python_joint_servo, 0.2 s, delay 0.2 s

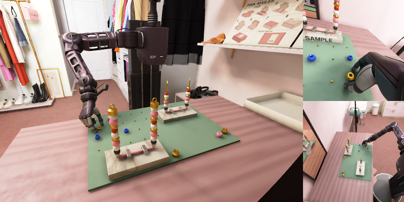R joints 91 89 -128 103 28 -21 105, 436 -423 20, 24 34 -91, 81 -58 0, 20, tips 13 16 104, 13 62 106, 5 37 62, -8 34 55, -18 32 50. Torso joints 660. Base. Camera 992 -434 370, -83 38 -41, 41 91 1
arm.servo_j([1.590, 1.548, -2.231, 1.801, 0.494, -0.370, 1.839])
arm.gripper.move(0.020)
arm.move_thumb(0.013, 0.016, 0.104)
arm.move_index(0.013, 0.062, 0.106)
arm.move_middle(0.005, 0.037, 0.062)
arm.move_ring(-0.008, 0.034, 0.055)
arm.move_little(-0.018, 0.032, 0.050)
torso.move(0.660)
base.move(0.000, 0.000, 0.000)

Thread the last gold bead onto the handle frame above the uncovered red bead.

arm.servo_j([1.590, 1.547, -2.231, 1.802, 0.494, -0.371, 1.838])
arm.gripper.move(0.012)
arm.move_thumb(0.013, 0.021, 0.104)
arm.move_index(0.013, 0.055, 0.106)
arm.move_little(-0.017, 0.032, 0.049)
